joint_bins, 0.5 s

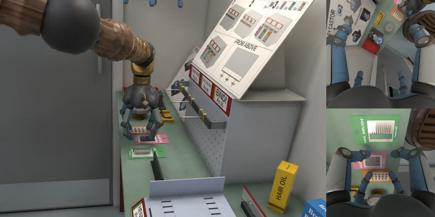R joints -8 73 -100 69 77 -75 -65, 610 245 39, 0 0 -100, -82 57 0, 84, tips 0 -52 179, 52 0 179, 0 52 179, -52 0 179. L joints 76 104 -79 95 -75 99 -68, 624 537 477, 0 0 -100, 0 -100 0, 195, tips 0 110 179, 110 0 179, 0 -110 179, -110 0 179. Torso joints 420. Base. Camera 670 -653 492, 2 93 -37, 100 1 6

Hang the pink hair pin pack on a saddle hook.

118 126 131 102 132 131 112 110 128 128 128 128 128 128 128 128 128 128 128 128 128 128 128 128 128 128 128 255 128 128 128 128 128 128 128 128 128 128 128 128 129 128 128 128
